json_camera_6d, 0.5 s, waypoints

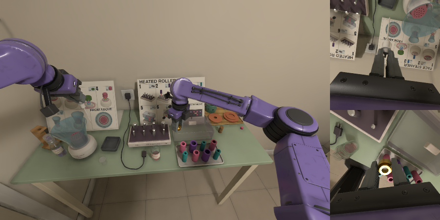R 61 80 621, 0 77 63, 68 -46 57, 30. L -312 -43 468, -4 28 96, -100 4 -6, 11. Base. Camera 618, 0 -77 -64
{"right": {"position": [0.061, 0.080, 0.621], "rotation": [-0.731, -0.434, 0.526, 0.682, -0.463, 0.566], "gripper": 0.030}, "left": {"position": [-0.312, -0.043, 0.468], "rotation": [0.052, 0.959, -0.279, -0.998, 0.038, -0.055], "gripper": 0.011}, "base": [0.000, 0.000, 0.000]}

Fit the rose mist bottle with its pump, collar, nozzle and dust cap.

{"right": {"position": [0.061, 0.080, 0.621], "rotation": [-0.729, -0.436, 0.528, 0.685, -0.462, 0.564], "gripper": 0.000}, "left": {"position": [-0.118, 0.023, 0.493], "rotation": [-0.225, 0.940, -0.256, -0.962, -0.172, 0.214], "gripper": 0.000}, "base": [0.000, 0.000, 0.001]}
